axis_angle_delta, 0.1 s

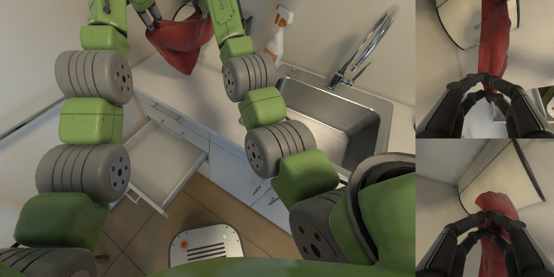R 874 -129 1193, 76 0 -66, -61 -37 -70, 0, tips 18 -6 147, 18 9 148, -18 4 147, -18 -5 147. L 781 61 1204, 47 -13 -87, -81 -47 -36, 0, tips 18 3 147, 18 -5 148, -18 -6 147, -18 8 147. Camera 105 -13 1475, 53 -9 -84, -17 -98 0

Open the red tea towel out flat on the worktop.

right position: -2.8 -2.3 -2.5; rotation: 0.00 0.99 0.11 8.8; thumb: 0.0 3.3 -2.4; index: 0.0 -4.8 -3.9; middle: 0.0 -4.5 -3.9; ring: 0.0 4.6 -3.9
left position: 0.2 -0.9 -2.5; rotation: 0.34 -0.16 -0.93 9.7; gripper: 0.0; thumb: 0.0 -3.4 -2.5; index: 0.0 4.8 -4.2; middle: 0.0 4.6 -3.8; ring: 0.0 -4.6 -3.7
